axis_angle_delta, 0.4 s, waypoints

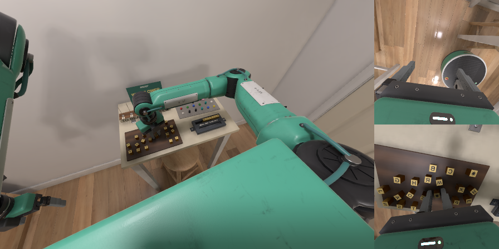R 490 -25 33, 0 -1 -100, 27 -96 1, 23. L 344 421 33, 0 0 -100, 0 -100 0, 110. Base. Head -24 53. Camera 123 -30 561, 54 -25 -80, -41 -91 0

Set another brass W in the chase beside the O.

right position: 0.0 -0.1 2.1; rotation: 0.01 0.06 -1.00 1.0; gripper: 2.0
left position: 0.0 0.0 0.0; rotation: 0.10 -0.99 -0.08 0.1
base: 0.0 0.0 0.0
